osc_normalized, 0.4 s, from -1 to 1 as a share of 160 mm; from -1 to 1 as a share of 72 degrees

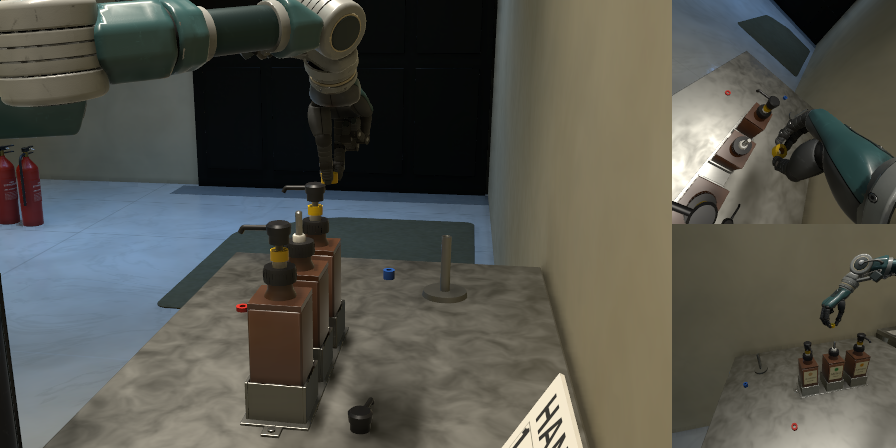R 398 -322 303, -1 -3 -100, 50 87 -3, 15, tips 15 32 124, 24 62 125, 6 62 125, -10 43 56, -22 42 51. Base. Camera 47 -1263 506, 34 90 -27, 93 -36 0

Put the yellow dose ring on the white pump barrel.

[-0.190, 0.165, -0.097, -0.002, 0.002, 0.112, 0.98, 0.000, 0.000, 0.000, 0.000, 0.000, 0.000, 0.000, 0.000, 0.000, 0.000, 0.000, 0.000, 0.000, 0.000, 0.000, 0.000, 0.000, 0.000]
